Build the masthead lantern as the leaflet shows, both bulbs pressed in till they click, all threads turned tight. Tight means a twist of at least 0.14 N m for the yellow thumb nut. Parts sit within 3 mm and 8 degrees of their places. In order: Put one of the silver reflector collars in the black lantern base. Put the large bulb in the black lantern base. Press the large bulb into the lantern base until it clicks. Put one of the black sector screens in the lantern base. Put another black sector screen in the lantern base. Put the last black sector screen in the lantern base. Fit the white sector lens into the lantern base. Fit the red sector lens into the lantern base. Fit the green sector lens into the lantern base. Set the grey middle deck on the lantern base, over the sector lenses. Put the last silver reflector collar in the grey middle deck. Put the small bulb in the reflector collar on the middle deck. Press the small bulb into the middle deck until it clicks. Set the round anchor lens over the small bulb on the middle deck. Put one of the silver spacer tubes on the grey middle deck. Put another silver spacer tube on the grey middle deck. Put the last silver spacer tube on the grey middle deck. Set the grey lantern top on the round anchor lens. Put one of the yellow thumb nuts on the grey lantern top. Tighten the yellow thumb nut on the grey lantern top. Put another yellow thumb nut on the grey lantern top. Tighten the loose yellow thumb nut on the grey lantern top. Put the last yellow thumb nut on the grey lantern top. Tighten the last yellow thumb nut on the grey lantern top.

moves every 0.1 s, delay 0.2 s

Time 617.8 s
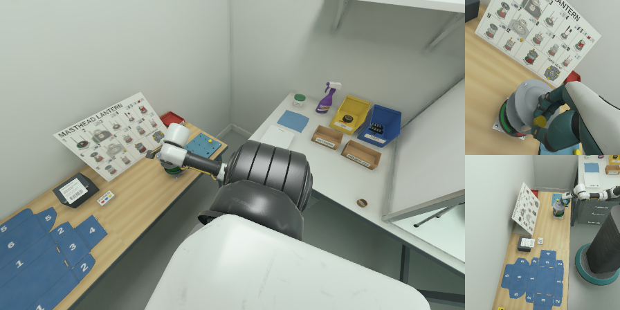C554 R428645353499600500435500576013t517533624i524559625m505562625r491540558l479540553e513626306 E431554

R499498500500554499500t501515495i499494498m500492496r499502500
R501498500500554499500t503525490i498489496m500488494l500500501
R501498499501546499500t504532486i497486494m499484492l500500501
R501497499501528499500t504533485i497485494m499483492l500500499
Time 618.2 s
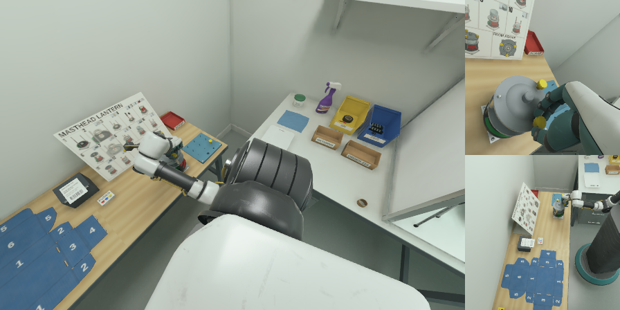C554 R428645354499600499504501600014t515531624i524560625m506561625r490542556l478542551e490629291 E431554

Rr500500499
R502497499t504530486m500484492
Rt503528488i498488495m500485493
Rt502522492i498490497m500489495
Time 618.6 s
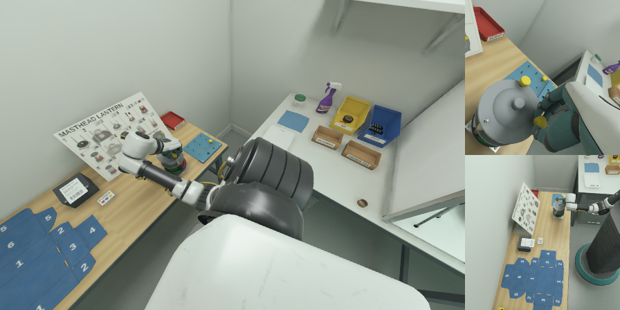C554 R429645354500600500546500589012t516533624i524559625m505561625r490543557l478542551e481626291 E431554

R501498499500497500500t500509497i499496499m500495498
R501498499500493500500t500499500i500501500m499500500
R502498499500478500500t500498500i500503500m499502500
R503499499500461500500t499497500i500503500m500504500
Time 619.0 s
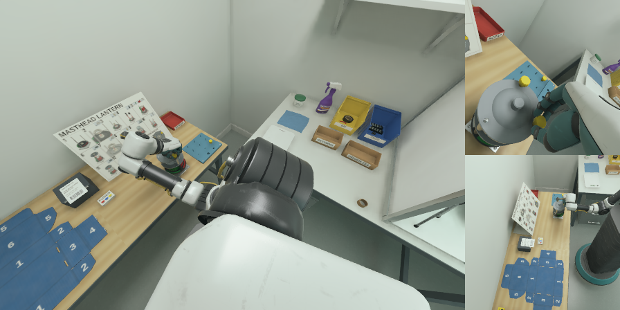C554 R428645354500600500545500589013t516532624i524560625m506561625r490543556l478541551e480626291 E431554

R503499500500449500500
R502498500500445500500m500501500
R500498500500445500500
R499498499500445500500
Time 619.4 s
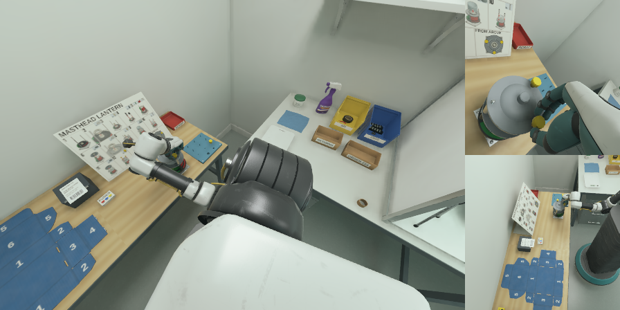C554 R429645354500600500501500600021t516528624i524563625m506565625r490543556l478541551e492629292 E431554

R499499499500445500500
R498499498500444500500
R498499498499445501500i500501500m500501500r500499502l500499501
R498498498499447501500
